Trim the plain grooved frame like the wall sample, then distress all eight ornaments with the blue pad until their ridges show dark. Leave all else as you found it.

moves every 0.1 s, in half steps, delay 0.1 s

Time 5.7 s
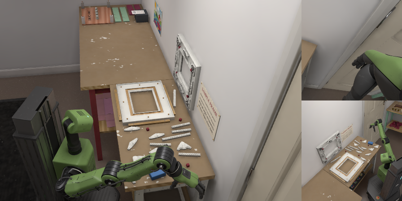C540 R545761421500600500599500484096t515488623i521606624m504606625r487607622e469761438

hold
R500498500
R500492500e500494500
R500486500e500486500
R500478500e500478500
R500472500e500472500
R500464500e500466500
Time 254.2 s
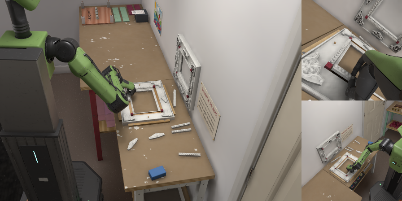C540 R474787602501600500598499521003t518534606i518559608m506545563r490543556e466734524

R499506506
R500506500500500500500
R497504499501500502500
hold
R494502499
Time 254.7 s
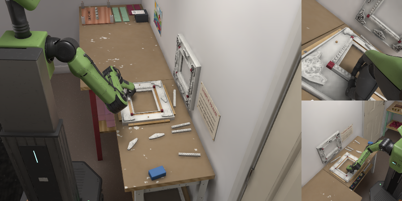C540 R474789603500600500598500521003t518534606i518558608m506545563r490543556e464735524

hold
R497502499
R500502500
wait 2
Rt500503499i501497498
R499500498t500501500i500499500
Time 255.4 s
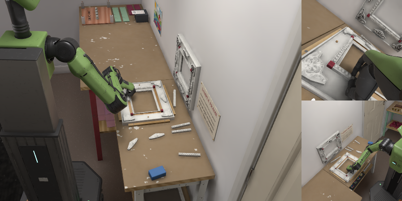C540 R473789603500600500598500521003t518533606i518558608m506545563r490543556e464735524

Rt500498500i500502500
Rt500497500i499503500
R500498500t500496500i499504500
hold
R498490501
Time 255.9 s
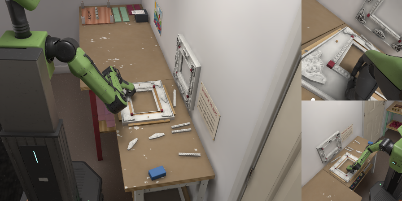C540 R473789602500600500598500521008t518530606i518562608m506545563r490543556e464735524

R498486501501500497500t500505500i501496500m500499511r500497511
R500482500i501495500
R500486500501500497500i501495500r500498509
R500490500i500495500
Rt499502500i500495500
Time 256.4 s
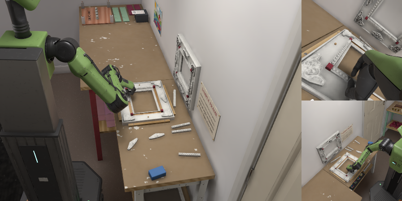C540 R473785602501600500598499521002t518534606i519558608m507543573r490540566e466734524

Ri500495500
Rt500503500i501495500
R502502499t500503500
R502506499t500504500
R500514500499500503500t500504500
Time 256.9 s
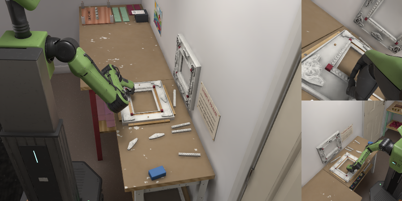C540 R474785602502600500598498521000t517537607i519551608m507543574r490540566e466734524

R498520501t500505500
R500516500t501500499i500499499
Rt501502499i500497499r500500499
Rt502503498i501494498m500500497r500500497
Rt502505498i501494498
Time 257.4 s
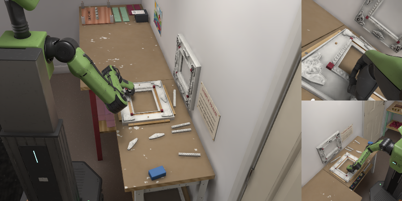C540 R473787603500600501598500521000t517540605i520551606m507544574r490540566e465735524

R502508499i501494499
R500494500499502498500t501501500i500499500
R498474501501506497500t501494502i499507502m500500502r500500502
R506450508503512493500t500490502i498513502m500500503r500500503
R512438514503518491500t500490501i498513501
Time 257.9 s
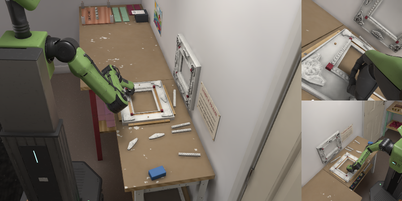C540 R473784603502600501598498518000t518538606i520554607m507543572r490540564e466734526

R526448516503526491500i498508500
R538466517504534492500i499503500
R548482521504536492500
R552490523505536494500
R555494523508534494500
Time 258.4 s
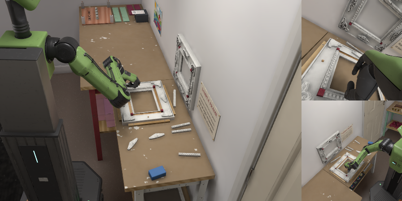C540 R482774608509600503599491492010t518529606i518565608m507544574r490540566e468734537

R557496524510534493500
R558498521510534493500
R555500520511536495500
R551502518509536496500
R548504518509534496500
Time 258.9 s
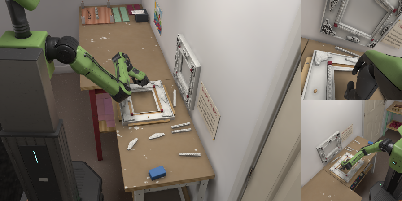C540 R498774614516598508590489457010t518529606i518565608m507544574r490540566e468733547

R545506513508534497500
R540506512509534499500
R530508509506530501500
R521510505503524501500
R511508502501514502500
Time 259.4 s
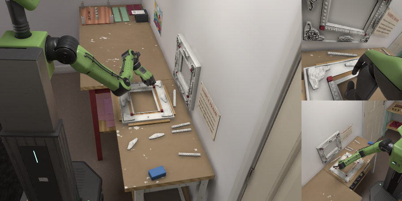C540 R507776617518598509576492435010t518529606i518565608m507544574r490540566e467732557

hold
hold
hold
hold
B500500499
